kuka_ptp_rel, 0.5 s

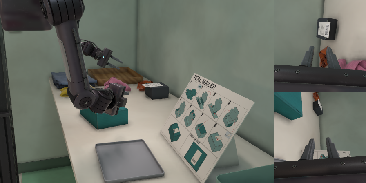R joints 38 74 -115 97 48 29 -18, 376 -243 192, 64 74 -22, 32 1 95, 28. L joints 40 76 -94 98 26 -11 -9, 532 370 202, 87 -15 -47, -48 0 -88, 30. Torso joints 923. Base. Camera 46 -1312 535, 32 91 -27, 94 -33 1

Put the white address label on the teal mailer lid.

R: PTP_REL {A1 -0.03, A2 0.04, A3 -0.03, A4 0.05, A5 0.06, A6 0.03, A7 -0.04}
L: PTP_REL {A1 -3.61, A2 -20.48, A3 1.24, A4 -24.15, A5 7.91, A6 4.45, A7 -0.45}
